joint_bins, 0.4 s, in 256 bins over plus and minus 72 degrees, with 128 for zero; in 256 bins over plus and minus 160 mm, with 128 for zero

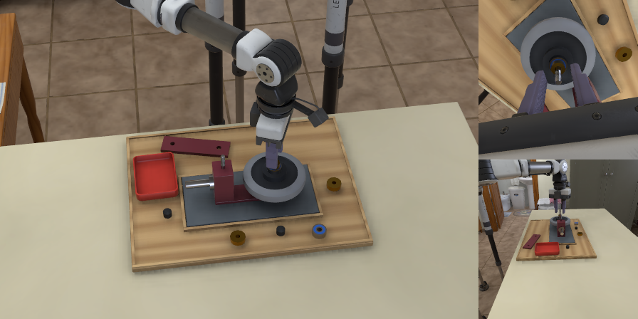R joints 40 103 -88 104 -77 89 -23, 722 111 129, 1 0 -100, 100 -5 1, 34. Torso joints 604. Base. Camera 1763 281 1227, -67 -15 -73, -21 98 -1

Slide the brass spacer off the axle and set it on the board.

128 126 125 129 125 126 129 79 128 128 128 128
